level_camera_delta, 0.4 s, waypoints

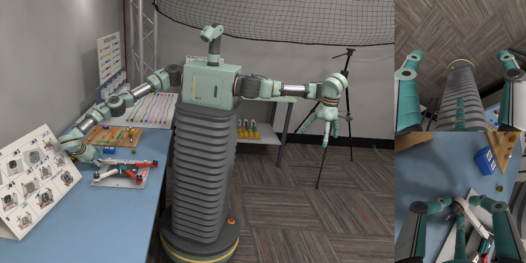R -466 783 1300, 30 75 59, 91 -40 4, 38, tips 0 -28 146, 24 13 147, -22 13 146. L 583 506 1154, 0 100 0, -20 0 -98, 142, tips 0 82 147, 71 -41 147, -71 -41 147. Base. Camera 810, 3 41 91, 100 -6 0

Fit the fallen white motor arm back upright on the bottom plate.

R500501501499500501492t500505500i496498500m502498501 L500500500500501500500
